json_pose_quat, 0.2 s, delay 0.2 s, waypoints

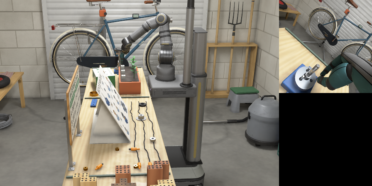R 367 -280 84, 12 -6 -99, 2 -100 6, 0, tips 13 31 104, 14 46 105, 5 37 56. Base. Camera 399 2283 766, -6 -94 -34, -100 7 0
{"arm": {"position": [0.367, -0.280, 0.084], "rotation": [0.029, 0.998, 0.012, 0.062], "gripper": 0.000, "thumb": [0.013, 0.031, 0.104], "index": [0.014, 0.046, 0.105], "middle": [0.005, 0.037, 0.056]}, "base": [0.000, 0.000, 0.000]}

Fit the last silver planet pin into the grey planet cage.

{"arm": {"position": [0.372, -0.280, 0.076], "rotation": [0.029, 0.997, 0.018, 0.063], "thumb": [0.013, 0.035, 0.103], "index": [0.014, 0.044, 0.104]}, "base": [0.000, -0.001, 0.000]}
